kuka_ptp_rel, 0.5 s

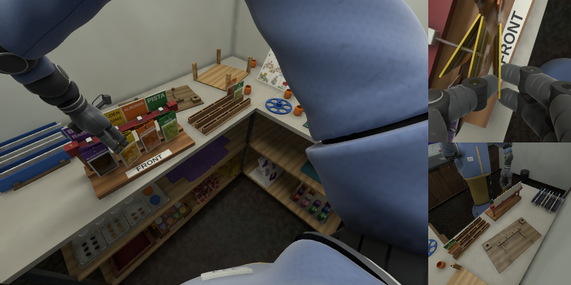R joints 125 -4 -114 107 -68 23 -22, 620 160 188, 11 -17 -98, -79 -62 2, 0, tips 0 -11 176, 15 8 178, -15 9 178. Torso joints 640. Base. Camera 132 -27 635, 64 -22 -73, -32 -95 0

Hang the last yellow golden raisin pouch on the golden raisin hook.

PTP_REL {A1 -0.49, A2 -1.19, A3 -0.71, A4 -3.38, A5 -1.13, A6 2.32, A7 -0.41}
GRIP(0.3)
